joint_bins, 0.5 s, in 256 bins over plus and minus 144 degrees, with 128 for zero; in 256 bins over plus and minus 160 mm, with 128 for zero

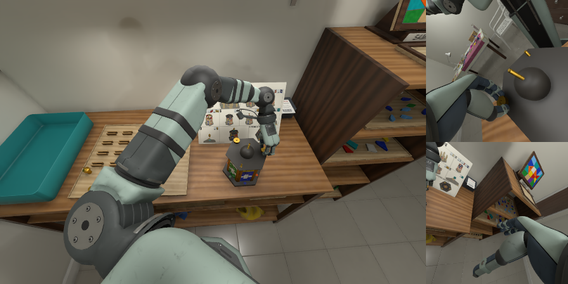R joints 169 53 58 123 79 -21 -25, 404 -253 422, 1 0 -100, 100 0 1, 81, tips 13 -10 103, 18 89 104, 3 90 105, -11 90 102. L joints 113 4 12 62 -47 -64 -87, 521 65 170, 5 -5 -100, 64 77 0, 17, tips 13 -23 104, 20 -52 105, 5 -54 105, -8 -36 47. Torso joints 739. Base. Head 33 53. Camera 118 39 684, 50 33 -80, 55 -84 0

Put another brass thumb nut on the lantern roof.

128 128 128 128 128 128 128 255 128 128 128 128 128 128 128 128 128 128 128 128 116 119 136 103 137 91 90 6 128 128 128 128 128 128 128 128 128 128 128 128 126 128 128 128 128 128
